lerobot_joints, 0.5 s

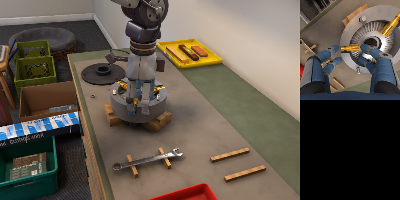R joints -17 21 105 0 53 -44, 809 152 90, 0 0 -100, 49 87 0, 53, tips 18 -35 147, 18 34 147, -18 30 146, -18 -31 146. Torso joints 293. Base. Camera 617 -377 483, 31 77 -56, 94 -35 4
{"j1.pos": -16.9, "j2.pos": 21.4, "j3.pos": 105.4, "j4.pos": 0.4, "j5.pos": 53.3, "j6.pos": -44.3, "grip.pos": 42, "thumb_x.pos": 18.4, "thumb_y.pos": -35.1, "thumb_z.pos": 146.5, "index_x.pos": 18.4, "index_y.pos": 34.1, "index_z.pos": 146.9, "middle_x.pos": -18.4, "middle_y.pos": 29.5, "middle_z.pos": 146.1, "ring_x.pos": -18.4, "ring_y.pos": -31.0, "ring_z.pos": 146.0, "t1.pos": 293.1, "forward.pos": 0.0, "left.pos": 0.0, "turn_left.pos": 0.0}

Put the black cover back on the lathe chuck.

{"j1.pos": -17.2, "j2.pos": 18.6, "j3.pos": 102.0, "j4.pos": 0.4, "j5.pos": 59.4, "j6.pos": -43.4, "grip.pos": 49, "thumb_x.pos": 18.4, "thumb_y.pos": -39.2, "thumb_z.pos": 146.5, "index_x.pos": 18.4, "index_y.pos": 38.5, "index_z.pos": 146.9, "middle_x.pos": -18.4, "middle_y.pos": 38.4, "middle_z.pos": 146.6, "ring_x.pos": -18.4, "ring_y.pos": -38.7, "ring_z.pos": 146.5, "t1.pos": 293.1, "forward.pos": 0.0, "left.pos": 0.0, "turn_left.pos": 0.0}
